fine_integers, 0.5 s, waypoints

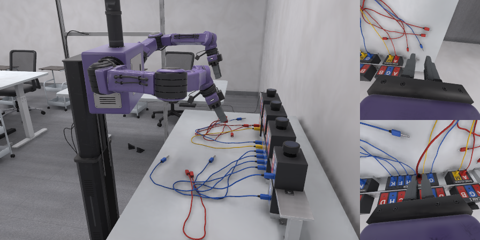R 504 -72 1029, 47 0 -88, 0 100 0, 13. L 507 379 1113, 29 -7 -96, 24 97 0, 26. Base. Camera 405 -1153 1446, -7 93 -37, 100 7 -1
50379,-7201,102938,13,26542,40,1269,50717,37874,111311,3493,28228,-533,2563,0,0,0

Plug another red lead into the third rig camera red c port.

50311,-7065,102978,6,26536,26,0,50598,38051,111320,3484,28219,-539,2563,-6,1,-1400
